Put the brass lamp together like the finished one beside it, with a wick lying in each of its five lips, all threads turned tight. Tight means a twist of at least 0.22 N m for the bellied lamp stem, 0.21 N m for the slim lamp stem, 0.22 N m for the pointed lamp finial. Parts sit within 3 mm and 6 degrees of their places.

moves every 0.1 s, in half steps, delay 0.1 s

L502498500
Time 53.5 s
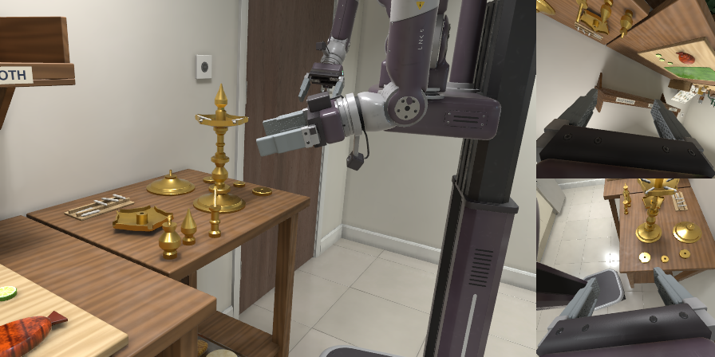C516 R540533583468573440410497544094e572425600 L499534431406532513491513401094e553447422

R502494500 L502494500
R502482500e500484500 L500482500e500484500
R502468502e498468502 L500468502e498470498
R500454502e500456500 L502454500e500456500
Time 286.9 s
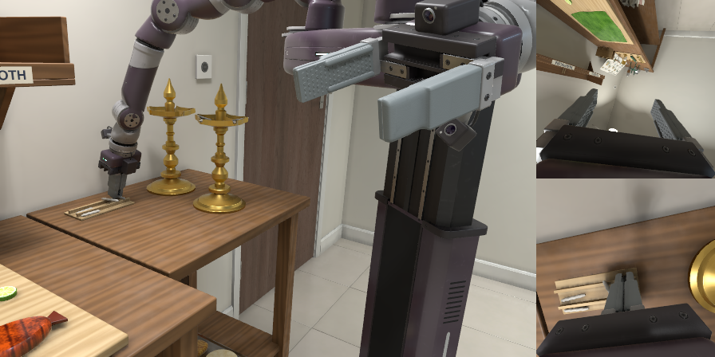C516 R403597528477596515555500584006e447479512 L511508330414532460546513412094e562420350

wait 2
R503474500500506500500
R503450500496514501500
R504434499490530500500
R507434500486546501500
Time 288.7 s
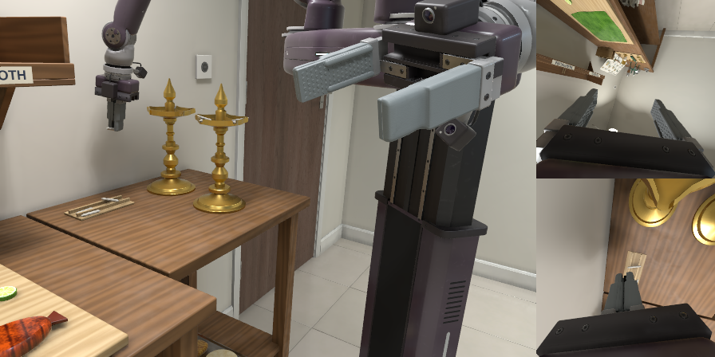C516 R405550530490599508596512474006e450436514 L511508330414532460546513412094e562420350

R513436520490558497500
R515436523492558496500
R520440530492558496500
R522446536494556495500
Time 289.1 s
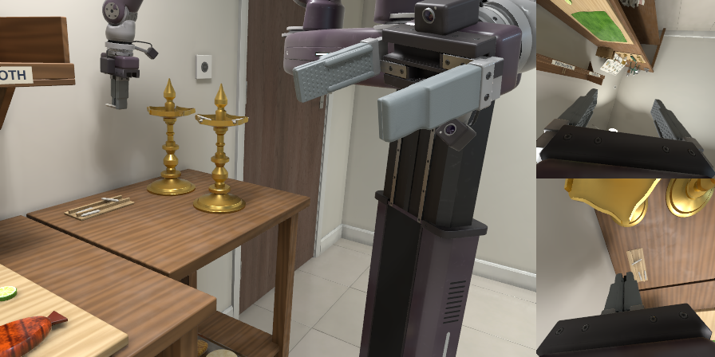C516 R407538533494600505580508441006e455427516 L511508330414532460546513412094e562420350

R526460543494556495500
R529472551496556495500
R532488559496558495500
R533498560496558495500
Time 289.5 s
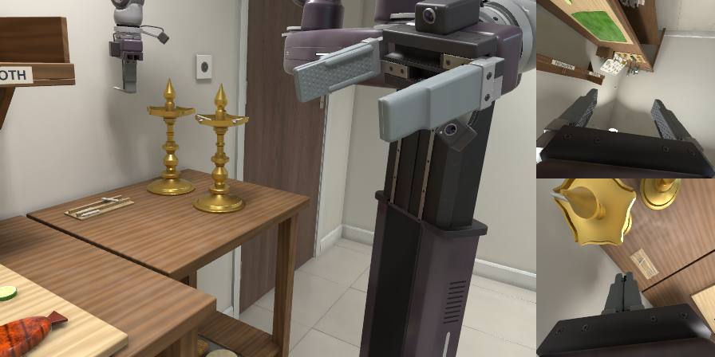C516 R413528542499600502545502411006e459422521 L511508330414532460546513412094e562420350

R533508560497556492500
R531510560498556494500
R532512559500556493500
R531514554500554493500
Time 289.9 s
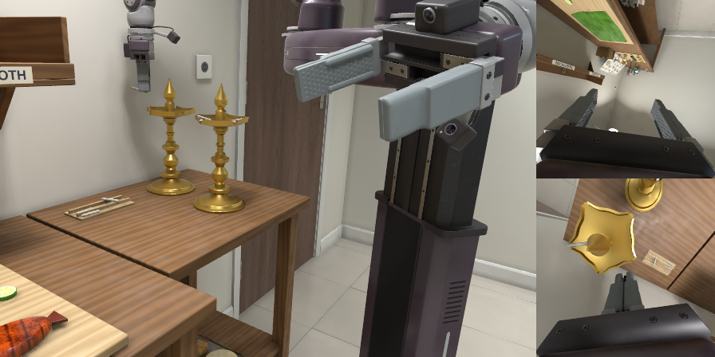C516 R419529553504600499510499400006e462424529 L511508330414532460546513412094e562420350

R524518545501544494500
R517520532500530497500
R511512517502514499500
hold
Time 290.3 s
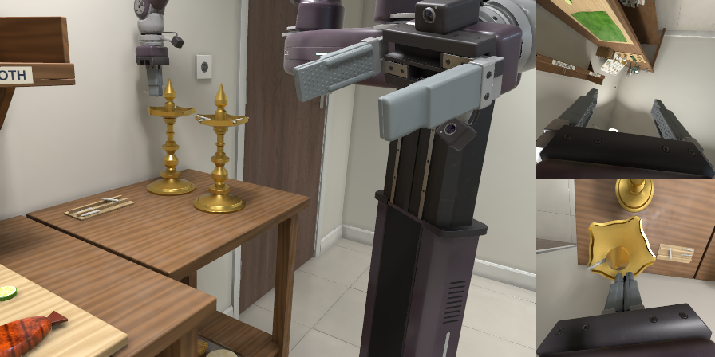C516 R424532564507600497474499403006e463429536 L511507330414532460546513412094e562420350

R503498500500500500500
hold
R502498499
hold
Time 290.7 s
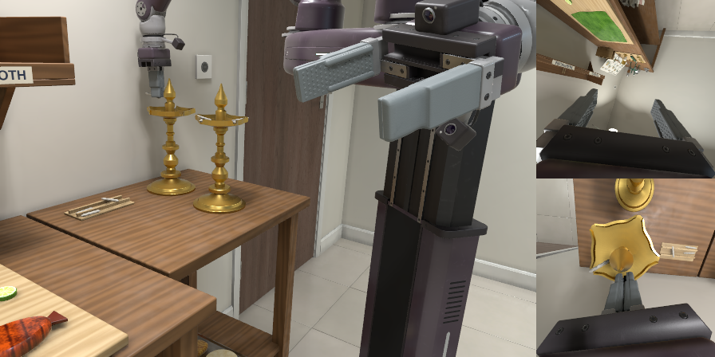C516 R425534565508600497470500405006e463429537 L511508330414532460546513412094e562420350

hold
R504508499
R506520498
R506526498502500499500
R504528499
